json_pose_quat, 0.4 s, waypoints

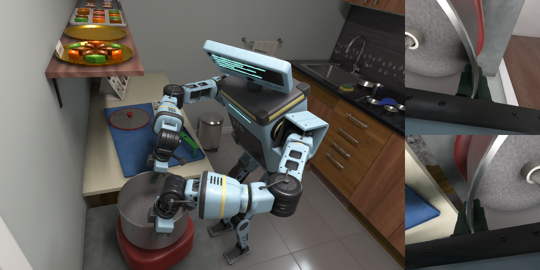R 586 52 134, 26 -8 -96, 30 95 0, 6. L 660 286 134, 25 -8 -96, 31 95 0, 6. Base. Camera 806 730 870, -44 -69 -58, -88 47 10
{"right": {"position": [0.586, 0.052, 0.134], "rotation": [0.137, 0.150, 0.979, -0.021], "gripper": 0.006}, "left": {"position": [0.660, 0.286, 0.134], "rotation": [0.132, 0.155, 0.979, -0.021], "gripper": 0.006}, "base": [0.000, 0.000, 0.000]}

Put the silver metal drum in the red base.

{"right": {"position": [0.584, 0.051, 0.115], "rotation": [0.140, 0.144, 0.980, -0.017], "gripper": 0.000}, "left": {"position": [0.661, 0.291, 0.115], "rotation": [0.134, 0.155, 0.979, -0.013], "gripper": 0.000}}
